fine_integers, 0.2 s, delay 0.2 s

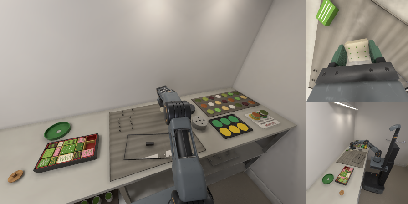R 679 -181 90, 21 -28 -94, -80 -59 0, 59. Base. Head -18 37. Camera 23 140 682, 76 -25 -60, -31 -95 0
67934,-18061,9046,26332,-13292,4721,5922,0,0,0,-3142,6455

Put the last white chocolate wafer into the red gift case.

65242,-6378,9147,27670,-10905,5007,5713,-3,0,4,-3142,6446
